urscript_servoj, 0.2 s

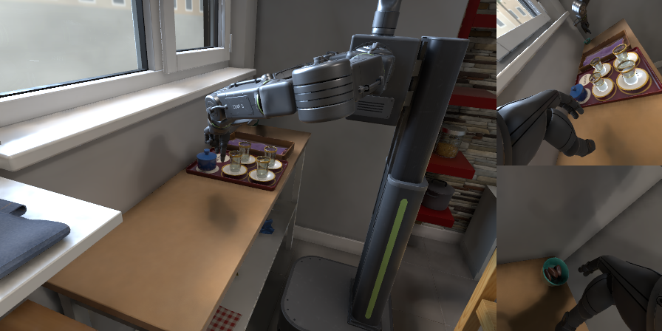R joints 69 62 -90 86 39 -76 99, 542 -469 90, -2 -7 -100, 47 -88 5, 81, tips 13 -10 103, 20 88 105, 5 89 105, -8 34 55, -18 33 50. L joints 93 82 -111 117 100 -40 -29, 432 281 161, 0 -1 -100, -57 82 -1, 44, tips 12 -11 105, 20 -68 105, 6 -67 105, -9 -34 55, -18 -33 50. Torso joints 746. Base. Camera 92 1026 514, 29 -86 -43, -94 -34 5
servoj([1.1997, 1.0827, -1.5726, 1.4976, 0.6872, -1.3248, 1.7289]) # right
rq_move(0) # right
set_thumb([0.013, -0.010, 0.103]) # right
set_index([0.020, 0.088, 0.105]) # right
set_middle([0.005, 0.089, 0.105]) # right
set_ring([-0.008, 0.034, 0.055]) # right
set_little([-0.018, 0.033, 0.050]) # right
servoj([1.6299, 1.4291, -1.9315, 2.0415, 1.7520, -0.6969, -0.5127]) # left
rq_move(117) # left
set_thumb([0.012, -0.011, 0.105]) # left
set_index([0.020, -0.068, 0.105]) # left
set_middle([0.006, -0.067, 0.105]) # left
set_ring([-0.009, -0.034, 0.055]) # left
set_little([-0.018, -0.033, 0.050]) # left
set_torso([0.746])
set_base([0.000, 0.000, 0.0000])

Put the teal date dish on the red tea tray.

servoj([1.1762, 1.0352, -1.5669, 1.3806, 0.6737, -1.2357, 1.7231]) # right
rq_move(1) # right
set_thumb([0.013, -0.010, 0.104]) # right
set_index([0.020, 0.089, 0.105]) # right
rq_move(116) # left
set_thumb([0.012, -0.012, 0.105]) # left
set_index([0.020, -0.067, 0.105]) # left
set_base([0.000, 0.000, -0.0002])
